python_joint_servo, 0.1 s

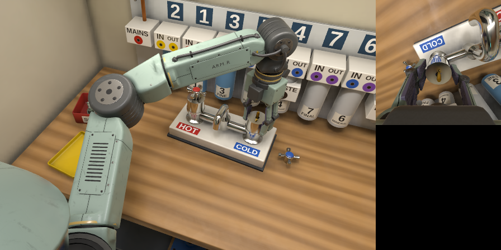R joints -23 109 79 78 -107 -103 149, 760 -179 110, 0 0 -100, 47 88 0, 55. Torso joints 583. Camera 154 -194 689, 65 23 -72, 34 -94 1
arm.servo_j([-0.406, 1.895, 1.387, 1.370, -1.860, -1.802, 2.605])
arm.gripper.move(0.055)
torso.move(0.583)

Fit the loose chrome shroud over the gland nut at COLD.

arm.servo_j([-0.407, 1.895, 1.387, 1.371, -1.859, -1.801, 2.604])
arm.gripper.move(0.066)
